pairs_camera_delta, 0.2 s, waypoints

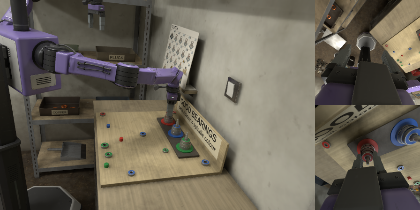R 65 40 1256, -10 91 41, 0 41 -91, 33. L -364 -465 1368, -11 91 40, 78 33 -54, 94. Base. Camera 1481, 11 -91 -40

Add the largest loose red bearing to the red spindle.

R: position x=+0 y=+1 z=+0 rotation rx=-0.1 ry=-0.1 rz=+0.0 grip=+14 | L: position x=+0 y=+1 z=+0 | base forward=+0 left=+0 turn_left=+0.0
